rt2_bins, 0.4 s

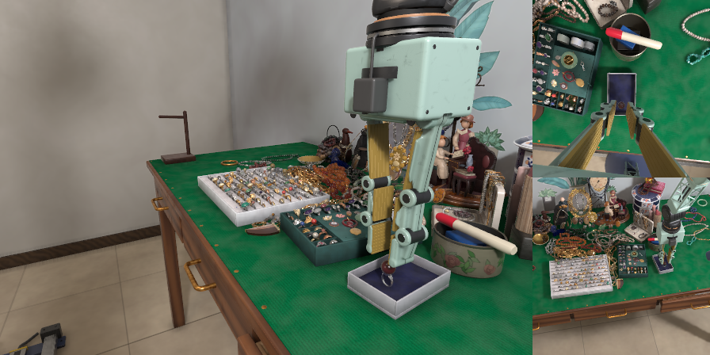R 752 160 82, 0 0 -100, -5 -100 0, 27. Camera 429 -107 286, 45 85 -28, 88 -47 -2

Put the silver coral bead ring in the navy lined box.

0 128 128 140 128 128 128 216
